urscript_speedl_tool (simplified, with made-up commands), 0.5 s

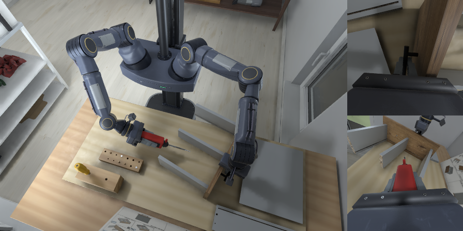R -99 860 371, 87 43 -23, -7 -36 -93, 42. L 231 903 235, 0 100 -4, -84 2 55, 11. Base. Camera 988, -1 86 51, 100 2 0

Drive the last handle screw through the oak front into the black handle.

right: speedl(in_tool([0.000, -0.023, 0.118, -0.39, 0.28, 0.51]), a=5)
right: rq_move(181)
left: speedl(in_tool([0.000, 0.000, 0.000, 0.00, 0.00, 0.00]), a=5)
left: rq_move(255)
set_base([0.000, 0.000, 0.000])
